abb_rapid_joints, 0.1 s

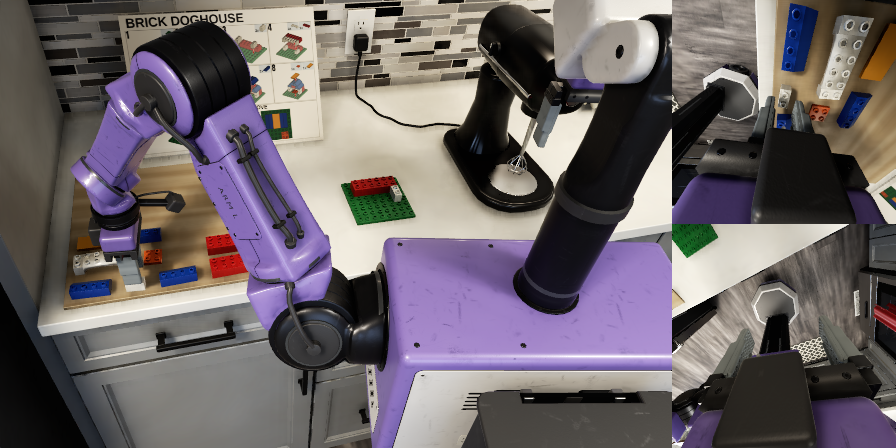R joints 170 35 48 110 4 -110 86, 361 -149 326, 0 0 -100, 0 -100 0, 94. L joints 163 21 -46 115 9 -44 62, 320 542 55, 0 0 -100, 99 14 0, 26. Torso joints 765. Base. Camera -325 270 795, 72 -7 -69, -4 -100 7
T_ROB_R: MoveAbsJ [169.5,35.4,48.0,110.1,4.4,-110.1,85.8], vmax, fine, tool0;
T_ROB_R: g_MoveTo 94.0;
T_ROB_L: MoveAbsJ [162.6,21.4,-46.1,114.9,9.0,-44.2,61.7], vmax, fine, tool0;
T_ROB_L: g_MoveTo 26.5;
Set_torso [764.5];
Set_base [0.0,0.0,0.0];

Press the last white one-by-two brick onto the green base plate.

T_ROB_L: MoveAbsJ [161.5,22.2,-45.8,114.8,8.8,-42.7,61.6], vmax, fine, tool0;
